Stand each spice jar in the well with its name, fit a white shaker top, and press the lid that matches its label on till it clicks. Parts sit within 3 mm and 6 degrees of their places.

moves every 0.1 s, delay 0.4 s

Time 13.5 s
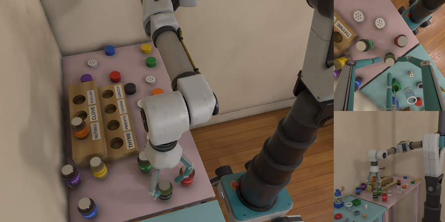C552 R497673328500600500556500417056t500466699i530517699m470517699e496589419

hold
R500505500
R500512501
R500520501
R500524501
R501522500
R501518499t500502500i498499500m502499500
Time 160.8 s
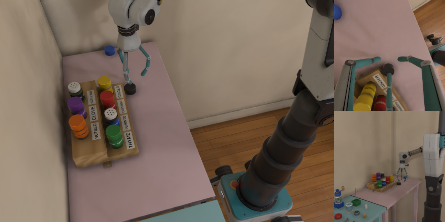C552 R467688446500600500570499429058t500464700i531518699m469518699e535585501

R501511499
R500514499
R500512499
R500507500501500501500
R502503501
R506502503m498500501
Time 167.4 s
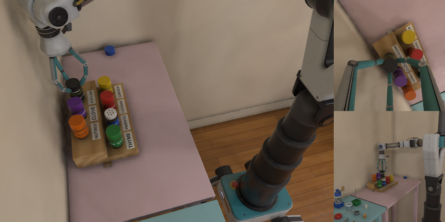C552 R421665411502600498570497428038t500476697i523514698m480514698e500581456

R501521499t500542482i445468469m552468469
hold
hold
hold
R502508499t500532488i457474480m541474480
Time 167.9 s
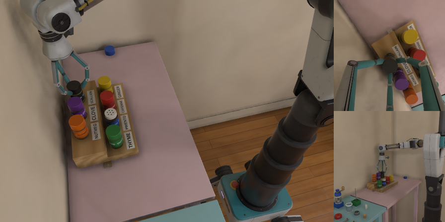C552 R421667411501600498570498428038t500476697i524514698m480514698e500583455

R502499499t500511497i484490496m515491496
R502497500t500499500i500500501m500500501e501496504
R502497500i501501500m499501500e500496502
R503496499t500499500i501501500m499501500e499496501
R503495499t500498500m499500500
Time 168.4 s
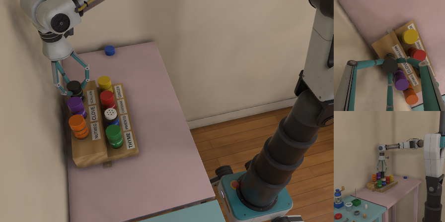C552 R421667411502600498570498429039t500476696i524515698m480514698e500583455

R503486499t500495501i503502500m495502500
R503476501t500491502i504502500m491503500
R504471511500503500500t500493502i504501500m492502500
R506473523500507500500m496501501
R508483539501514501500t500499501i501500501m499500501
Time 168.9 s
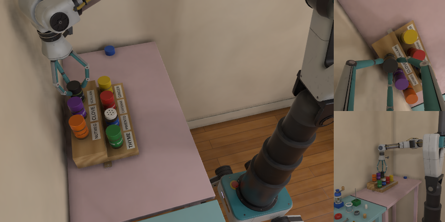C552 R421666411502600499570497428046t500472697i527517699m477516698e500581456

R510493549501519501500
R511502553501522501500e516499536
R511508552501524501500
R510510548501524501500
R510511545502525501500
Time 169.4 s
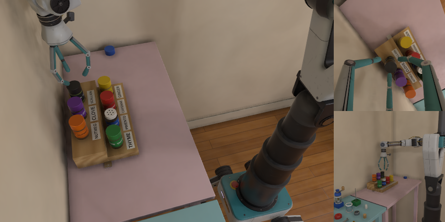C552 R423658421501600499561498421059t500464699i531518700m469518699e504578465

R510512542502525501500
R509512541502525502500
R509512540501524502500
R509512539501524502500
R508512539501524501500
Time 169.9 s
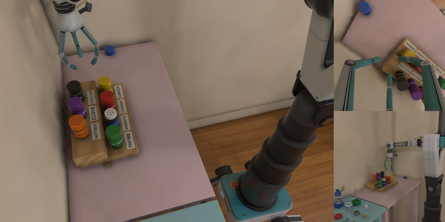C552 R426662441500600500532500405059t500464699i531518700m469518699e511579477

R508513538502525501500e512503514
R508513538502525501500e512502513
R508514538502525502500
R509514539501524502500
R509515540501524502500
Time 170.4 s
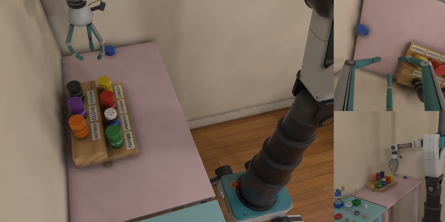C552 R429667457498600502499502400059t500464699i531518700m469518699e517581486

R508515541501525501500
R509516542502525501500
R509517543502525501500
R509520544502524502500
R509522545501523502500
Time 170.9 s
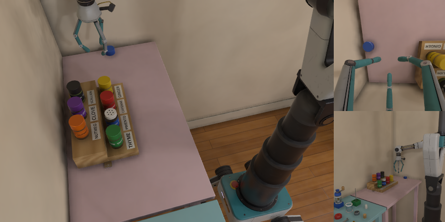C552 R432674473497600505465504406059t500464699i531518700m469518699e523582491

R509524543501521502500
R507523534501517501500e500507499
R506520523501512501500
R503512512501507501500
R502506504
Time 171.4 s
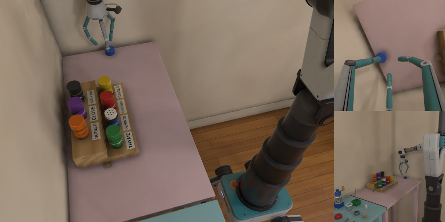C552 R435682491498600507437504423059t500464699i531518700m469518699e527585495

R502501501
hold
hold
hold
hold
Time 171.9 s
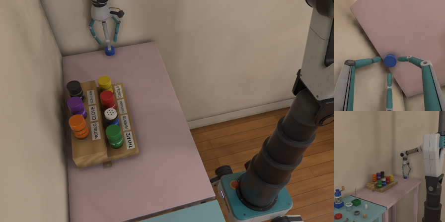C552 R437688497498600508429504430059t500464699i531518700m469518699e527587495

hold
R502497499
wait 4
R502506498
R502513498
R502519498
R501520498t500502500i497498500m502498500
R502516498t500508500i492495500m507496500
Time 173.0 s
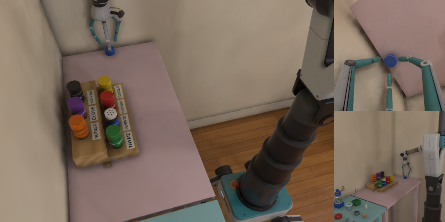C552 R437688497498600509429504430059t500464699i531518700m469518699e527587495

R502511499t500512500i490494500m510494500
R502505499t500506499i492495498m507496499
Rt500519494i475486491m525486491
Rt500535486i456475478m544474478
Rt500545480i446469468m555468468
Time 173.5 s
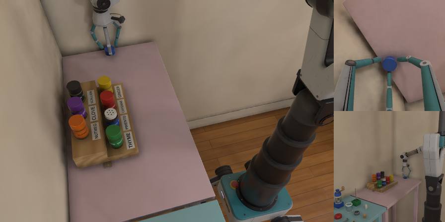C552 R437695497498600509429505430048t500470699i526515700m473516699e526590493

hold
Rt500542482m554466468
R502493498
R502482497
R503468490500499500500
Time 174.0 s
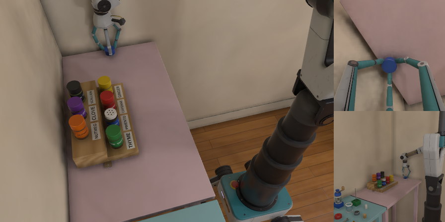C552 R437696497498600509429504430038t500476697i521513698m477515698e525590493

R505453480500498500500
R508448466500496500500
R510449454500494500500e506482508
R511456444499492500500e502485504
R513464439499491500500t500541483i446469469m554464468e498489500
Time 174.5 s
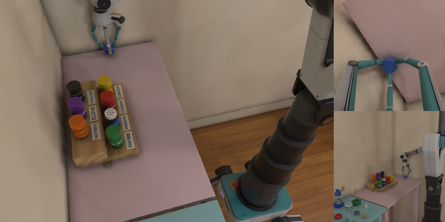C552 R437691495498600508429504430038t500476697i521513698m478515699e527587495

R513471435499490500500e494493496
R514477432499490500500e493495494
R514482430499490500500e490497491
R514485429499489500500e487498488
R514488429499489500500e483499484
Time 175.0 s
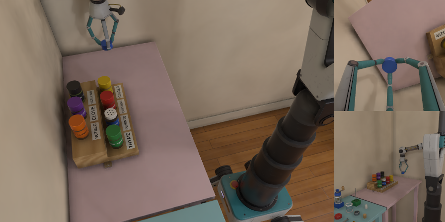C552 R440673476496600508436504423038t500476697i521513698m477515699e529581497

R514489429499489500500
R514491429499489500500
R514492429499489500500
R514493429499489500500i446469469m554464467
R514494429498489501500e478501473
